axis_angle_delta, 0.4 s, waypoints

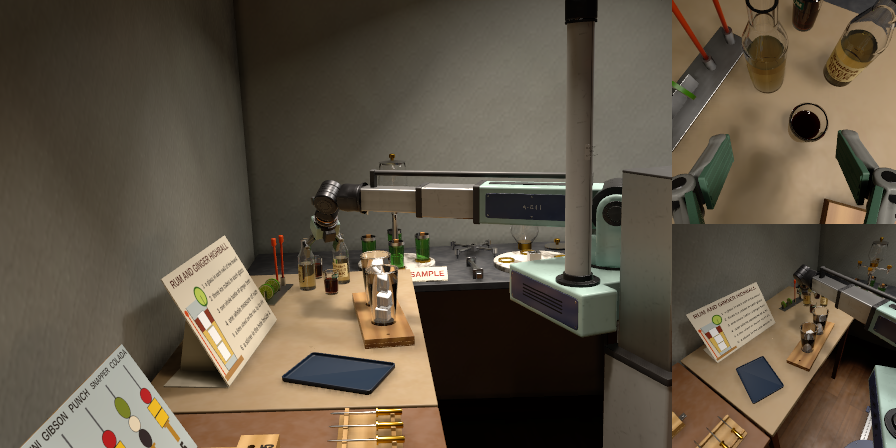R 653 547 149, 62 -3 -78, 6 -99 8, 78. Base. Camera -1237 1023 614, 95 -26 -20, -28 -96 -6

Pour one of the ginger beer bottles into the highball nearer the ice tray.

position: 6.0 2.9 -3.0; rotation: 0.24 -0.68 -0.69 17.0
base: 0.0 0.0 0.0
